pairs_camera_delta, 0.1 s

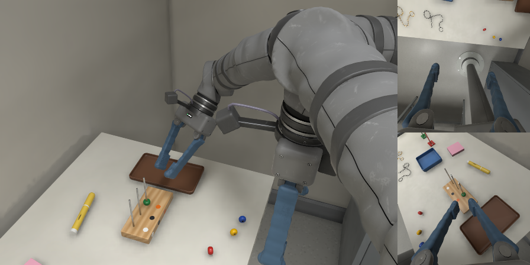R -78 86 903, -51 86 10, -63 -45 64, 25. L 122 122 524, 0 79 62, 42 -56 72, 124. Camera 724, 0 -79 -62

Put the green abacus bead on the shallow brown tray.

R: position x=-18 y=+33 z=+5 rotation rx=+0.0 ry=-3.4 rz=+1.1 | L: position x=+0 y=+0 z=+0
